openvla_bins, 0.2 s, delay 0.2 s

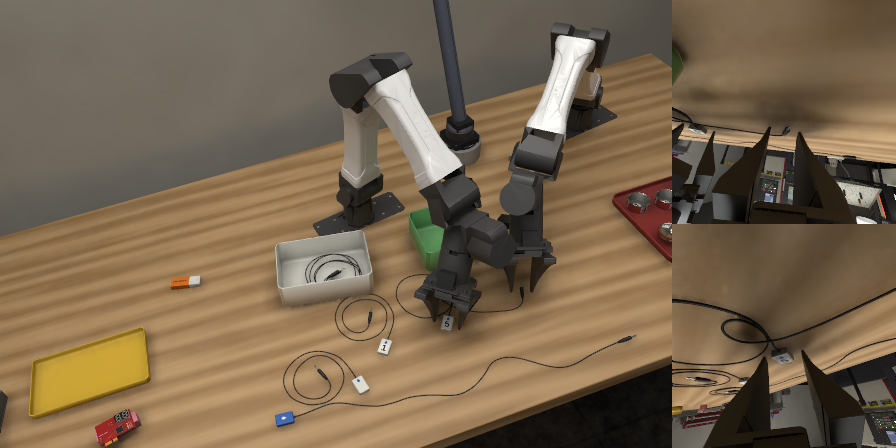R 203 173 1074, -15 96 24, 89 23 -38, 44. L 346 116 1109, 2 100 9, 99 -1 -13, 34. Camera 1738, -11 -70 -71

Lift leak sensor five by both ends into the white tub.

126 128 129 128 126 130 68 129 128 128 128 129 127 34
